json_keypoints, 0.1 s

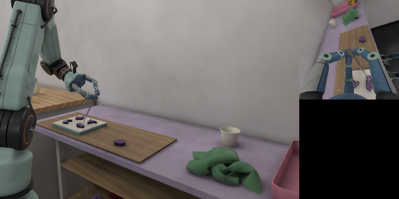R 316 104 165, 26 -85 -46, -67 19 -72, 10, tips 0 -12 146, 15 9 147, -9 3 145. Camera -215 -677 357, 72 65 -22, 67 -74 1
{"arm": {"points": [285.0, 206.0, 221.0, 326.3, 101.5, 176.2, 306.1, 107.1, 154.6], "thumb": [0.0, -12.1, 145.5], "index": [14.9, 9.2, 147.2], "middle": [-8.8, 3.4, 145.3]}}

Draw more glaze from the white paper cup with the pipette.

{"arm": {"points": [285.0, 205.9, 221.0, 323.0, 102.4, 172.6, 309.6, 106.2, 158.2], "thumb": [0.0, -11.6, 145.2], "index": [11.1, 6.9, 145.6], "middle": [-7.1, 4.5, 144.9]}}
